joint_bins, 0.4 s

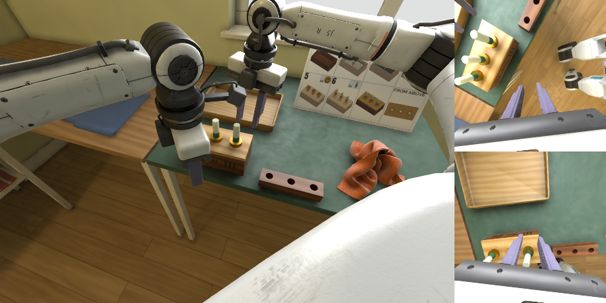R joints 92 57 -85 95 -89 92 -78, 498 -314 931, 6 3 -100, -89 -44 -7, 40. L joints 96 -5 -89 84 91 -91 -10, 402 -107 932, 8 -1 -100, -98 16 -8, 34. Torso joints 324. Base. Head -30 48. Camera 138 -39 1291, 58 -34 -74, -50 -87 0

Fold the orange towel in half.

128 129 128 129 128 128 128 79 128 127 128 128 128 128 128 68 128 138 128 109 128 128
